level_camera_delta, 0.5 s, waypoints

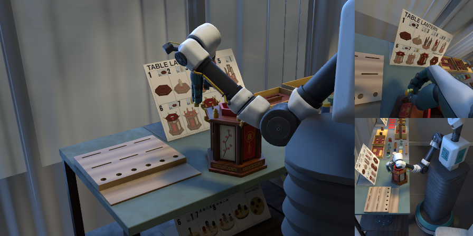R 42 397 1199, -6 100 -6, 4 6 100, 4, tips 14 37 124, 24 57 126, 6 54 125, -10 42 58, -22 41 52. Base. Camera 611, -2 36 93, 100 5 0

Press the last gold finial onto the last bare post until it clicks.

R551491513514476490496t502506498i499495498m500498499r500500500l501500500 B500500500
